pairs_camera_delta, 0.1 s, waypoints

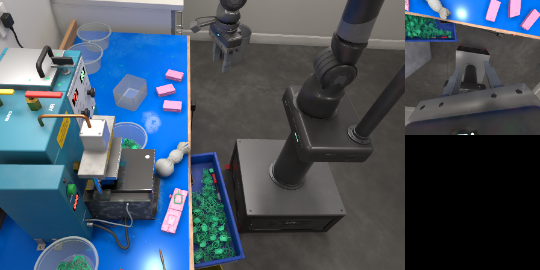R 58 -227 930, -8 62 78, -44 -72 53, 52. Camera 856, 8 -62 -78

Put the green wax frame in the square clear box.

position x=-22 y=+73 z=-16 rotation rx=+0.8 ry=-7.8 rz=-9.9 grip=-19
